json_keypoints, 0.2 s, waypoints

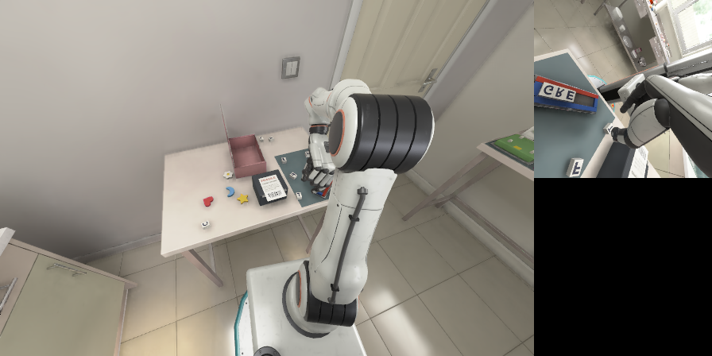R 420 -104 84, -8 37 -93, -95 -30 -4, 24, tips 22 35 177, 22 99 178, 9 62 106, -14 57 94, -30 56 85. Base. Camera 18 142 633, 64 -12 -76, -18 -98 0
{"arm": {"points": [429.5, -148.3, 195.1, 441.4, -97.3, 85.0, 399.3, -110.5, 83.1], "thumb": [21.6, 34.6, 176.5], "index": [21.5, 98.6, 178.4], "middle": [9.3, 61.6, 105.7], "ring": [-13.8, 56.9, 93.9], "little": [-29.9, 55.5, 84.6]}, "base": [0.0, 0.0, 0.000]}

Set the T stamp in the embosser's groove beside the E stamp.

{"arm": {"points": [421.1, -134.9, 191.7, 439.5, -82.3, 83.2, 395.4, -86.8, 82.6], "thumb": [21.6, 34.5, 176.6], "index": [21.8, 98.1, 178.3], "middle": [9.2, 62.0, 105.4], "ring": [-13.9, 57.0, 93.8], "little": [-30.4, 55.4, 84.0]}, "base": [0.0, -0.1, 0.000]}
